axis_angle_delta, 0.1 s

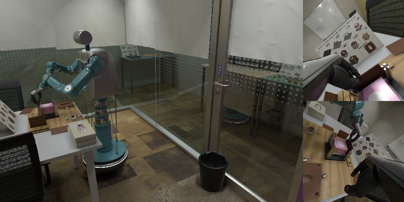R 418 -249 951, 0 0 -100, 71 71 0, 17, tips 15 24 124, 15 69 125, 6 44 74. L 539 28 907, 4 -6 -100, -100 -6 -4, 0, tips 16 -39 125, 25 -51 125, 4 -55 125. Base. Camera 530 2005 1517, -45 -82 -34, -87 49 -2

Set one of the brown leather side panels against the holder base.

right position: 0.0 0.0 0.0; gripper: 1.7; thumb: 0.0 -0.1 0.0; index: 0.0 0.0 0.0; middle: 0.0 0.0 0.0
left position: 0.0 0.0 -2.0; thumb: 0.3 -2.0 -0.8; index: -0.6 1.5 -0.8; middle: 0.0 0.6 -0.3
